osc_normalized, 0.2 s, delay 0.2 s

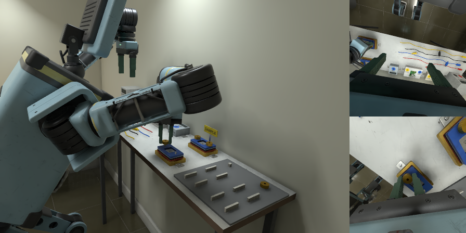R 424 -156 56, 0 0 -100, 85 -53 0, 24. L 360 64 283, 0 0 -100, 0 100 0, 110. Base. Camera -10 -863 402, 53 80 -29, 84 -54 5

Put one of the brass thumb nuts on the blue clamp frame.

[-0.003, 0.000, -0.001, 0.003, -0.002, -0.648, 0.65, 0.000, 0.000, 0.000, 0.000, 0.000, 0.000, -1.00, 0.000, 0.000, 0.000]
